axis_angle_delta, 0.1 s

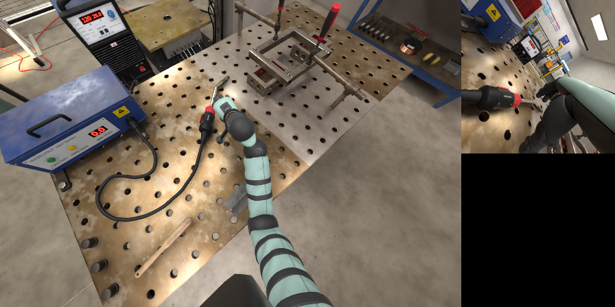R 572 -262 163, 28 -34 -90, 96 0 29, 89, tips 15 -5 125, 25 99 126, 5 99 125, -15 99 122, -38 95 107. Camera 244 -35 718, 28 -23 -93, -63 -78 0

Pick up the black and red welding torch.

position: 2.2 0.9 -1.5; rotation: -0.17 0.38 0.91 8.0; gripper: 8.9; thumb: 0.0 0.0 0.0; index: 0.0 0.0 0.0; middle: 0.0 0.0 0.0; ring: 0.0 0.0 0.0; little: -0.1 0.2 0.0
